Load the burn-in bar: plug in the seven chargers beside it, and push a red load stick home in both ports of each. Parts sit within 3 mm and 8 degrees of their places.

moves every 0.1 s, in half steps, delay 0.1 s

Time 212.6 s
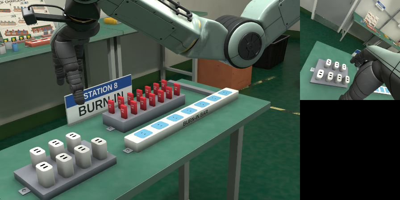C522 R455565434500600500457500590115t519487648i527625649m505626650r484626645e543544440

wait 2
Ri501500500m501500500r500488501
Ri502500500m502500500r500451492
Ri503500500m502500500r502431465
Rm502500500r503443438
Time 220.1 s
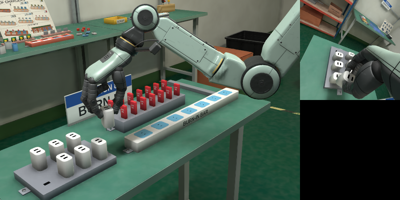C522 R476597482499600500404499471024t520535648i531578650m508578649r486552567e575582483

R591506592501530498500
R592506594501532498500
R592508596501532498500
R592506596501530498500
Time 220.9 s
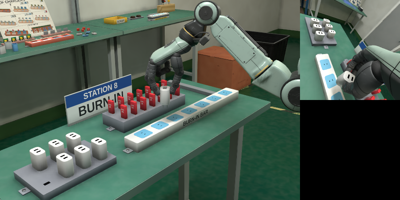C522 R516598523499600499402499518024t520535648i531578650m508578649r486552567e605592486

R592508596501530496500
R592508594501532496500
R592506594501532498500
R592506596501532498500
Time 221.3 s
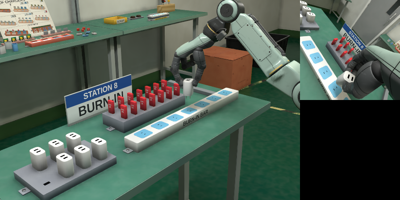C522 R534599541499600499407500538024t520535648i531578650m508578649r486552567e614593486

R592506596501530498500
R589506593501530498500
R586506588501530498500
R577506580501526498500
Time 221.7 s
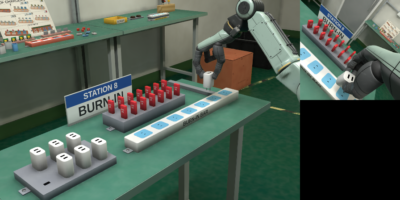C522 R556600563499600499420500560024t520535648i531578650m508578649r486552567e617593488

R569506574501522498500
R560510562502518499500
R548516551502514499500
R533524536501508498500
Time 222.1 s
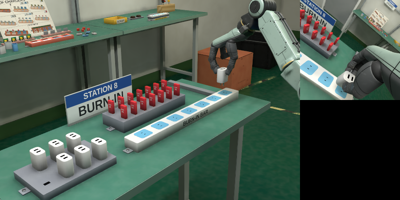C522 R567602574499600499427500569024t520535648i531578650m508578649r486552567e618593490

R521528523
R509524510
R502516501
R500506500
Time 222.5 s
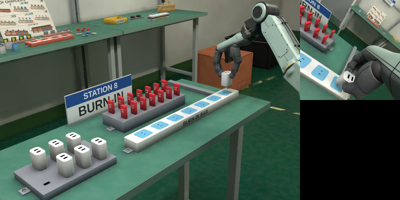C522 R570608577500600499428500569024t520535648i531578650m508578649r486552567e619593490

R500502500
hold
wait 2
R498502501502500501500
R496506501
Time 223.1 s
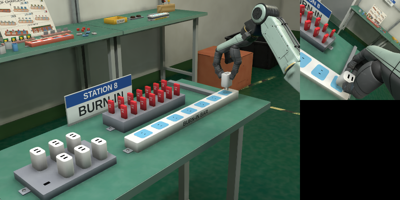C522 R570608577500600500428500569024t520535648i531578650m508578649r486552567e619593489

R496510501
R498512501
R499512498
R499510498
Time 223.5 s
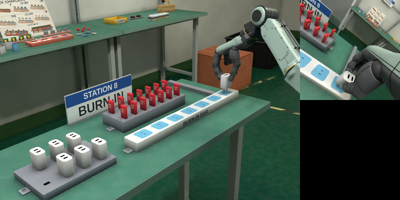C522 R569610577500600501428499569024t520535648i531578650m508578649r486552567e620593488

R500510500
R500510500
R500510500
hold
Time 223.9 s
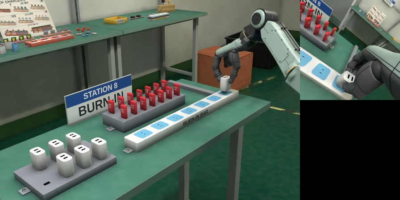C522 R569612577499600501428499569024t520535648i531578649m508578649r486552567e620594487

hold
hold
R500510500
R500516500
R502520499
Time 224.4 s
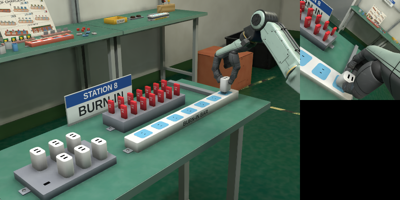C522 R569614577499600501428499569024t520535648i531578649m508578649r486552567e620594486

R502522499
R500526500
R500524500
R502526499499500498500
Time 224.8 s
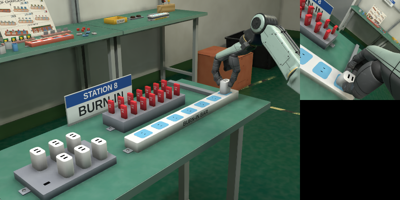C522 R569615577499600502428498569024t520535648i531577649m508578649r486552567e620594485

hold
hold
R502514499t501515496i499493498m499493498
R502506499t500501500i500500501m500499500
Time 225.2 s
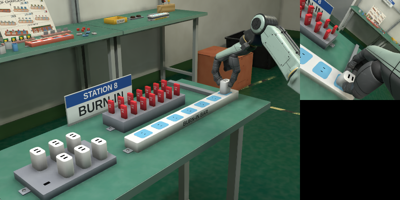C522 R569615577499600502428498569024t520535648i531578649m508578649r486552567e620594485

R502506499t500499500i500501500m501500500
R502506499m500501500
Rt500500499
Rt500499500i500501500m500501500
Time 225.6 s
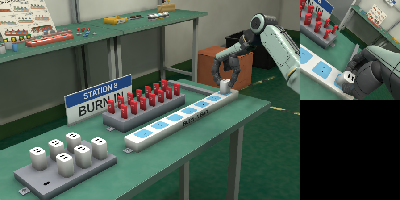C522 R569616577500600501428499569028t520533648i531580650m508580650r486552567e620594485

Rt500496500i500503500m500503500
Ri500503500m500503499
Rt500498500
R500498500t500499500m500501500r500498505
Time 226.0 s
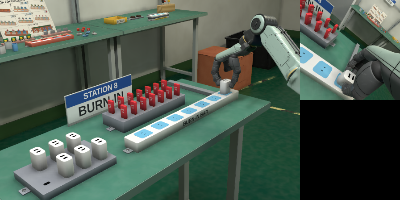C522 R569616577500600501428499569034t520530648i531583650m508583649r486552567e620594485

R500494500r501497508
R498488501t500499501r501497508
R498476501500494500500m500500501r500499506
R500466500500486500500r500499504
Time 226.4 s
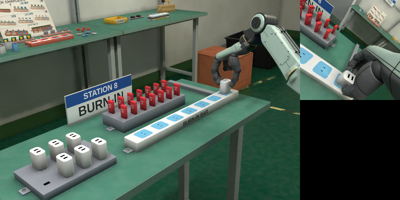C522 R569614577500600501427499569036t519529649i531583650m509584649r487549576e620594486

R500474500500474500500r500500503
R501486502500464500500i500501500
R501492502498458501500
R500494500498458501500
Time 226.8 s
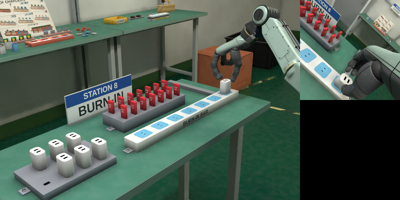C522 R569609577500600501412499547036t519529649i531584650m509584650r487549579e619593494

R500494500500458500500
R500494500500458500500
R500494500498458499500
R501494502498460499500
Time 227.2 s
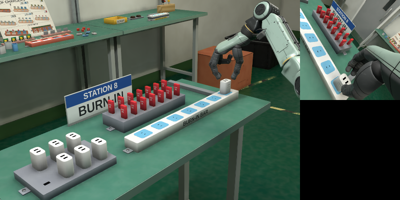C522 R569608577499600501402499521036t519529649i531584650m509584650r487549579e617590503

R501494502500460500500
R500494500500458500500
R499494498500458500500
R498496501500466500500
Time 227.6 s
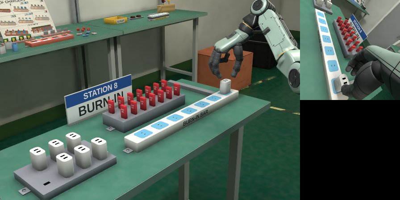C522 R569606577499600501401499489036t519529649i531584650m509584650r487549579e616588511

R496500501500482500500
R498502501500494500500
hold
hold
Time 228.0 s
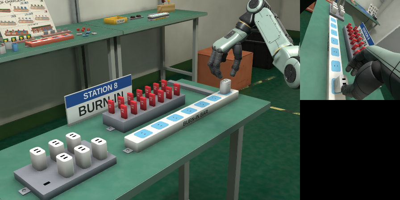C522 R569607577499600501403499476036t519529649i531584650m509584650r487549579e615587514

hold
hold
B500500505
B501500513
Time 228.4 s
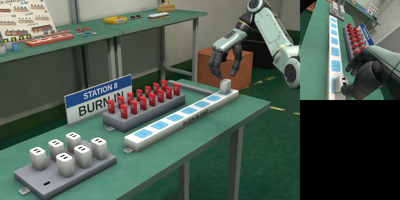C522 R568607577499600501403499476036t519529649i531584650m509584650r487549579e615587514

B501500523
R498500499 B501500531
B501500539
R498500498 B502500546
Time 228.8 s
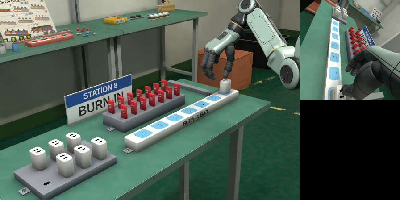C522 R557606571499600501405499467036t519529649i531584650m509584650r487549579e610587512

B503500552
B503500557
B502500561
B502500564
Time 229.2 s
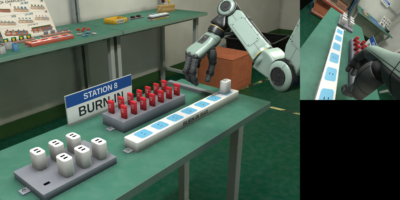C522 R538607558499600501412499452036t519529649i531584650m509584650r487549579e600587508

R500498498 B503500565
B503500565
B503500563
B503500560
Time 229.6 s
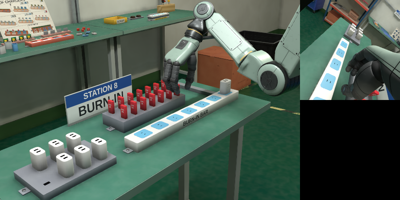C522 R520607538499600501424500435036t519529649i531584650m509584650r487549579e590587502

B503500556
B502500550
B502500544
B501500537
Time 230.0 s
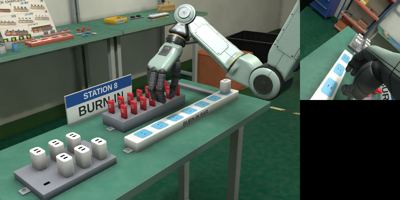C522 R507606518499600501436500423036t519529649i531584650m509584650r487549579e583587496

R501500503 B501500529
B501500520
B501500511
R501500503
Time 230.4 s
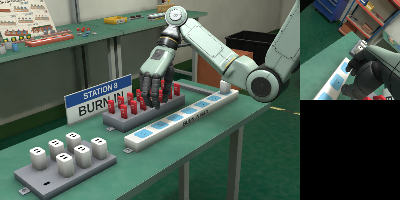C522 R504606512499600501440500420036t519529649i531584650m509584650r487549579e580587493

hold
hold
hold
hold
E494500
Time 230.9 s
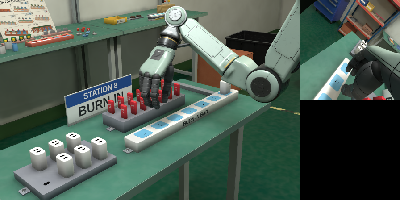C522 R504606512498600500440499420036t519529649i531584650m509584650r487549579e580587493

E472501
E440503
E406505
E382506
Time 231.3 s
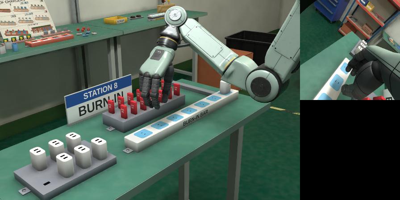C522 R504606512498600500440499420036t519529649i531584650m509584650r487549579e580587493

E372507
E380506
E402505
E437503
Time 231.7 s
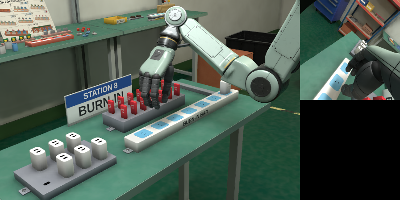C522 R504606513498600500440499420036t519529649i531584650m509584650r487549579e580587493

hold
hold
hold
hold
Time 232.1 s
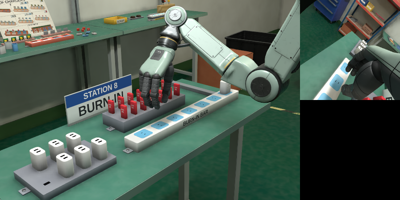C522 R504606512498600500440499420036t519529649i531584650m509584650r487549579e580587493

hold
hold
R487500491
R467500478
R439500460500502500500
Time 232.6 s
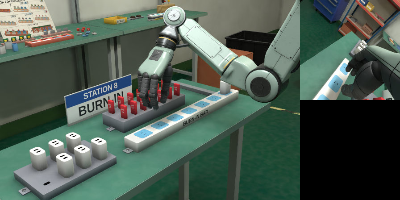C522 R501607510499600500440500420036t519529649i531584650m509584650r487549579e579586492

R414500443500504500500
R401500434500504500500
R394498428500506500500
R391498427501506502500
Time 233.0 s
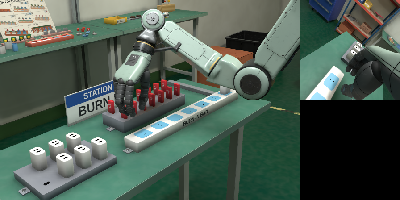C522 R480607497500600501438500422036t519529649i531584650m509584650r487549579e567582490

R391498427499506503500
R391498427499506503500
R392500429499506503500
R394500428499506503500
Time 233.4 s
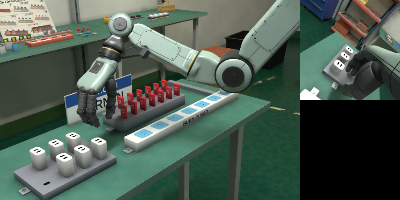C522 R456607481501600500434501425036t519529649i531584650m509584650r487549579e551573485

R396498429499506503500
R403498435
R411500442501504502500
R423504450501504502500
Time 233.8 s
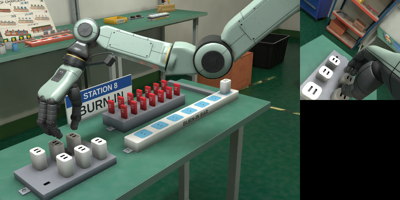C522 R433607465502600500432501427036t519529649i531584650m509584650r487549579e535560480

R436508457500504504500
R450520468
R463532478499502503500
R481538487
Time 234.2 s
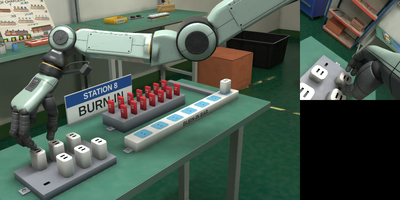C522 R423611458501600500431501428036t519529649i531584650m509584650r487549579e526547477

R494536496
R499528503
R499516503
hold
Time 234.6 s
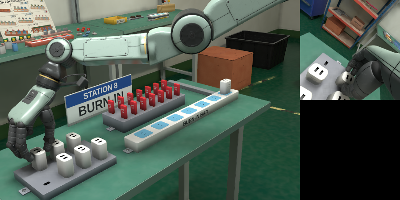C522 R422617458500600500431500428036t520529649i531584650m509584650r487549579e524545476

hold
hold
Rt500504500i500498501m500497500
Rt500506500i500496501m500494500
